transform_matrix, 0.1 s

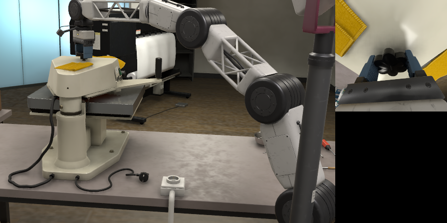R 1071 131 447, 0 0 -100, 100 -4 0, 61. Camera -573 1097 731, 72 -64 -27, -66 -75 3
matrix: 0.044 0.999 -0.003 1.071 0.999 -0.044 0.002 0.131 0.002 -0.003 -1.000 0.447; gripper: 0.061

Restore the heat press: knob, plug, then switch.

matrix: 0.462 0.887 0.001 1.071 0.887 -0.462 -0.005 0.131 -0.004 0.003 -1.000 0.447; gripper: 0.055
